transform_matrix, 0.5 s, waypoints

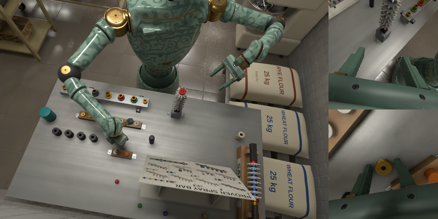R 536 -358 18, -1 0 -100, 80 59 -1, 44. L 437 146 235, 11 -70 -70, -99 -15 -1, 70. Base. Camera 850 -275 1029, -38 17 -91, 27 96 6
right matrix: -0.594 0.804 -0.005 0.536 0.804 0.594 -0.003 -0.358 0.000 -0.006 -1.000 0.018; gripper: 0.044
left matrix: 0.096 -0.989 0.110 0.437 -0.695 -0.146 -0.704 0.146 0.713 -0.009 -0.701 0.235; gripper: 0.070
base: 0.000 0.000 0.000

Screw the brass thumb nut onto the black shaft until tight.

right matrix: -0.597 0.802 -0.006 0.536 0.802 0.597 -0.003 -0.357 0.001 -0.007 -1.000 0.027; gripper: 0.000
left matrix: 0.097 -0.989 0.110 0.437 -0.695 -0.146 -0.704 0.147 0.713 -0.008 -0.701 0.234
